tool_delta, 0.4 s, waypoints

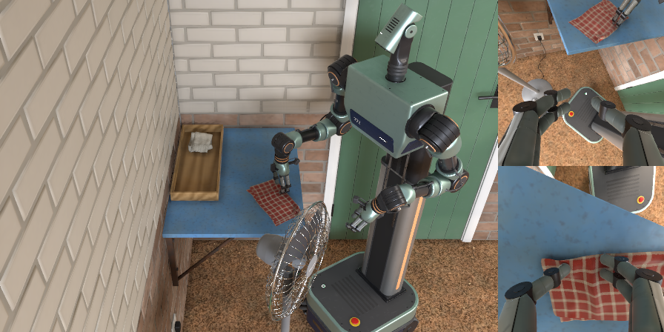R 120 1482 1709, -3 100 6, 41 7 -91, 43, tips 0 -24 142, 12 36 146, -12 36 145. L 374 1380 1392, -42 82 38, 40 -20 89, 30, tips 0 24 146, 12 -23 147, -12 -23 147. Base. Camera 2322, 0 63 78, 100 1 0

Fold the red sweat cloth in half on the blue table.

R500493502500500500527t500482503i500510502m500510502 L500500500t500500500i500500500m500500500 B500500500
